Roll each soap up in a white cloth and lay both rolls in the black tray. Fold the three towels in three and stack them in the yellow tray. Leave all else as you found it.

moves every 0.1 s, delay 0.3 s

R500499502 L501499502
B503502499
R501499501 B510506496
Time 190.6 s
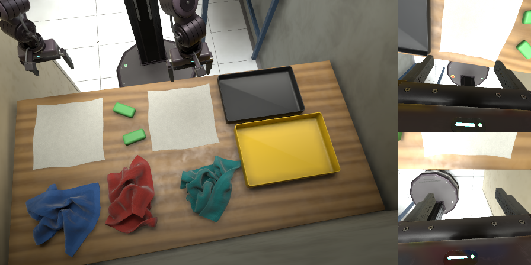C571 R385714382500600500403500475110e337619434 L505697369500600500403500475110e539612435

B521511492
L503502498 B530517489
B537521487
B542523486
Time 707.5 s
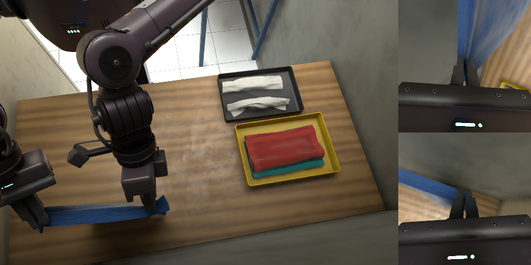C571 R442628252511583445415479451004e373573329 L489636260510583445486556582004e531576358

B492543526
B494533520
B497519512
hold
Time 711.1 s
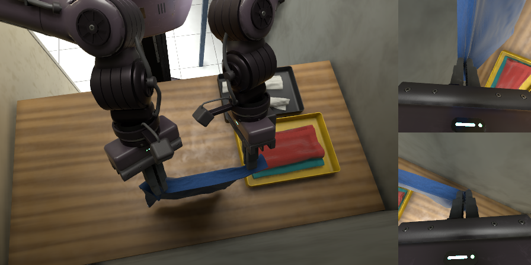C571 R492627267517583446422478442004e411573333 L537636280515583446476556579004e564576381

hold
hold
hold
hold
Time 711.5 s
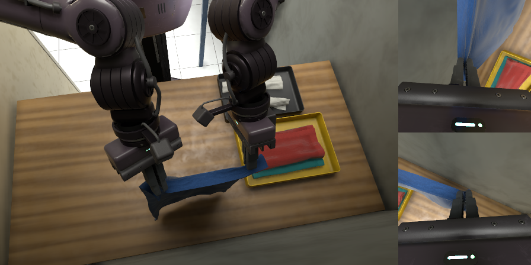C571 R492627267517583446422478442004e411573333 L537636280515583446476556579004e564576381

hold
hold
hold
hold
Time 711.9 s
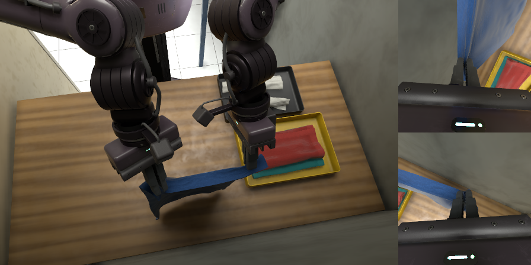C571 R492627267517583446422478442004e411573333 L537636280515583446476556579004e564576381

hold
hold
hold
hold
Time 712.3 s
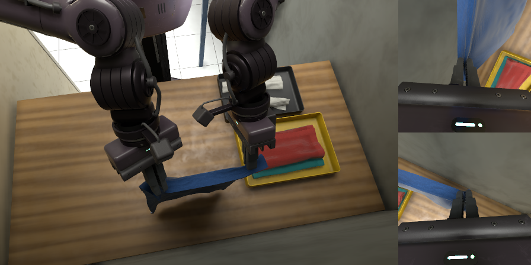C571 R492627267517583446422478442004e411573333 L537636280515583446476556579004e564576381

hold
hold
hold
hold
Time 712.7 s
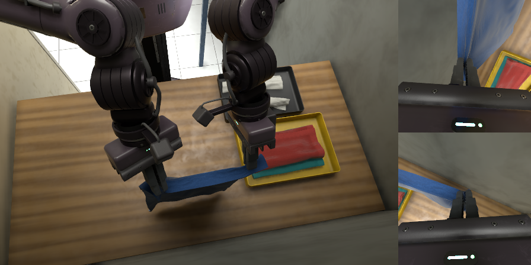C571 R492627267517583446422478442004e411573333 L537636280515583446476556579004e564576381

hold
hold
hold
hold
